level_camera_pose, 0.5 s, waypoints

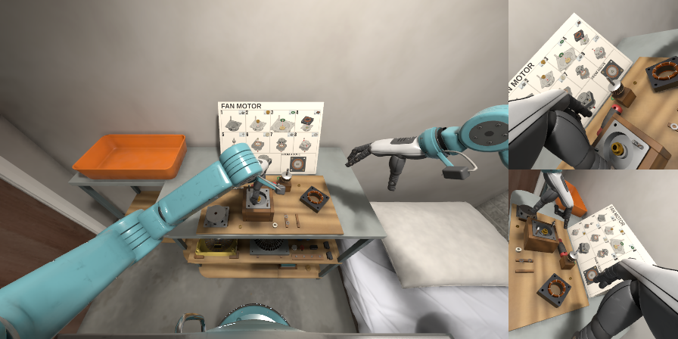R 323 357 314, 0 100 0, -65 0 76, 96, tips 15 -12 123, 21 106 124, 4 106 125. L 15 435 331, 0 100 0, -26 0 -97, 68, tips 16 10 124, 15 -101 125, 6 -44 74. Base. Head 0 47. Camera 575, 0 73 68, 100 0 0
R581589328500600500435500576096t500500500i500500500m500500500 L504609333500600500474500403068t500500500i500500500m500500500 B500500500 E500500

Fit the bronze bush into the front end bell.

R581589329 L504611332489599505457499410051t499487501i500511500m500500499 B500499500 E501500
